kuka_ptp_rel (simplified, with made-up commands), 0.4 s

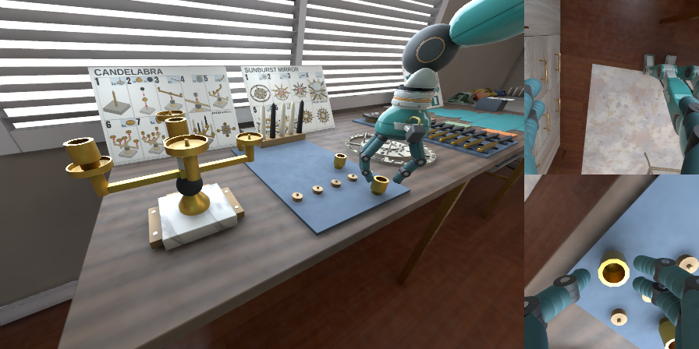R joints 41 102 -57 109 93 -57 -20, 341 -487 59, 0 1 -100, 75 66 0, 41, tips 0 -29 146, 12 29 147, -12 28 147. L joints 88 137 -54 120 -55 102 -77, 221 468 396, 0 0 -100, 0 -100 0, 126, tips 0 75 145, 12 -74 147, -12 -74 147. Torso joints 463. Base. Head -34 30. Camera 182 -50 276, 72 -48 -50, -56 -83 0

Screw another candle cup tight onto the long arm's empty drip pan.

R: PTP_REL {A1 -0.81, A2 -1.77, A3 -0.58, A4 -1.09, A5 -1.63, A6 0.98, A7 0.39}
R: GRIP(41.4)
